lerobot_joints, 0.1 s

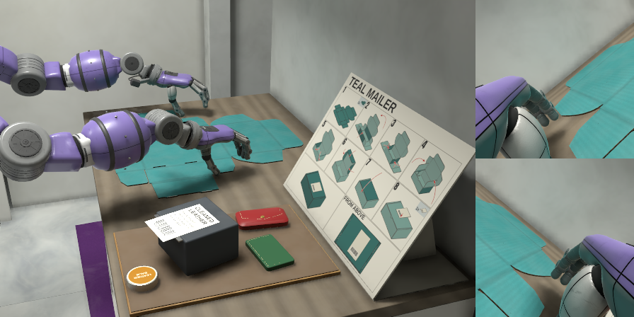R joints 83 22 -44 56 40 -31 6, 768 -160 30, 39 11 -91, 88 24 40, 61, tips 15 9 125, 21 86 126, 4 86 125, -12 86 122. L joints 77 19 -19 53 43 -38 -19, 768 221 30, 39 -10 -91, -88 23 -41, 61, tips 14 -9 124, 21 -86 126, 4 -86 125, -12 -86 122. Torso joints 377. Base. Camera 427 -1329 633, 27 86 -44, 96 -30 0
{"right_j1.pos": 82.9, "right_j2.pos": 22.4, "right_j3.pos": -43.6, "right_j4.pos": 56.2, "right_j5.pos": 40.3, "right_j6.pos": -31.3, "right_j7.pos": 6.1, "right_grip.pos": 64, "right_thumb_x.pos": 14.6, "right_thumb_y.pos": 9.3, "right_thumb_z.pos": 124.6, "right_index_x.pos": 21.0, "right_index_y.pos": 85.5, "right_index_z.pos": 125.7, "right_middle_x.pos": 4.0, "right_middle_y.pos": 85.8, "right_middle_z.pos": 125.3, "right_ring_x.pos": -12.4, "right_ring_y.pos": 86.3, "right_ring_z.pos": 121.7, "left_j1.pos": 77.5, "left_j2.pos": 18.5, "left_j3.pos": -18.7, "left_j4.pos": 53.5, "left_j5.pos": 42.9, "left_j6.pos": -37.5, "left_j7.pos": -19.0, "left_grip.pos": 64, "left_thumb_x.pos": 13.7, "left_thumb_y.pos": -9.2, "left_thumb_z.pos": 124.1, "left_index_x.pos": 21.0, "left_index_y.pos": -85.7, "left_index_z.pos": 125.7, "left_middle_x.pos": 4.1, "left_middle_y.pos": -85.6, "left_middle_z.pos": 125.1, "left_ring_x.pos": -12.4, "left_ring_y.pos": -86.5, "left_ring_z.pos": 121.6, "t1.pos": 377.2, "forward.pos": 0.0, "left.pos": 0.0, "turn_left.pos": 0.0}

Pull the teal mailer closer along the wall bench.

{"right_j1.pos": 82.4, "right_j2.pos": 23.2, "right_j3.pos": -44.8, "right_j4.pos": 58.0, "right_j5.pos": 38.9, "right_j6.pos": -31.4, "right_j7.pos": 8.8, "right_grip.pos": 66, "right_thumb_x.pos": 15.3, "right_thumb_y.pos": 7.8, "right_thumb_z.pos": 124.2, "right_index_x.pos": 21.0, "right_index_y.pos": 86.2, "right_index_z.pos": 125.6, "right_middle_x.pos": 4.0, "right_middle_y.pos": 86.3, "right_middle_z.pos": 125.3, "right_ring_x.pos": -12.5, "right_ring_y.pos": 86.2, "right_ring_z.pos": 121.7, "left_j1.pos": 76.1, "left_j2.pos": 18.7, "left_j3.pos": -18.6, "left_j4.pos": 55.6, "left_j5.pos": 41.6, "left_j6.pos": -38.0, "left_j7.pos": -17.4, "left_grip.pos": 66, "left_thumb_x.pos": 15.4, "left_thumb_y.pos": -7.4, "left_thumb_z.pos": 124.6, "left_index_x.pos": 20.9, "left_index_y.pos": -85.6, "left_index_z.pos": 125.7, "left_middle_x.pos": 4.1, "left_middle_y.pos": -86.1, "left_middle_z.pos": 125.2, "left_ring_x.pos": -12.4, "left_ring_y.pos": -86.3, "left_ring_z.pos": 121.6, "t1.pos": 377.2, "forward.pos": 0.1, "left.pos": -0.1, "turn_left.pos": 0.0}
